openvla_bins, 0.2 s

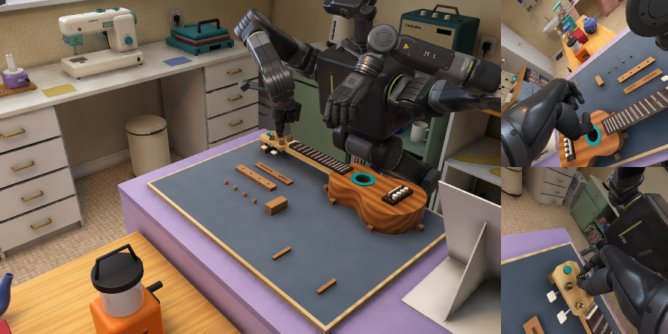R 91 -108 1361, 0 86 51, 30 -49 82, 2, tips 15 35 125, 16 58 125, 6 45 62, -11 43 56, -22 42 51. L 220 -97 1112, 0 86 51, 77 -33 55, 10, tips 17 -29 106, 17 -65 108, 6 -43 74, -10 -40 66, -21 -39 59. Base. Camera 686, -1 -86 -51

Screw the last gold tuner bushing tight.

128 128 128 128 130 129 0 125 117 131 127 137 131 128 128 128 128 128 128 128 128 128 128 128 128 128 128 128 27 128 128 128 128 128 128 128 128 128 128 128 128 128 128 128 128 128 128
